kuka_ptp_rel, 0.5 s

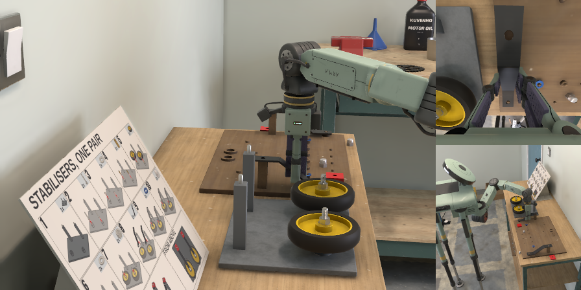R joints -61 108 79 117 69 92 -52, 641 -6 51, 0 0 -100, -11 -99 0, 27. Torso joints 580. Base. Camera 785 1391 551, 2 -95 -30, -100 -2 0

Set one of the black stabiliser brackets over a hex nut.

PTP_REL {A1 -0.57, A2 1.13, A3 -2.01, A4 -1.47, A5 -1.84, A6 1.66, A7 1.23}
GRIP(0.0)
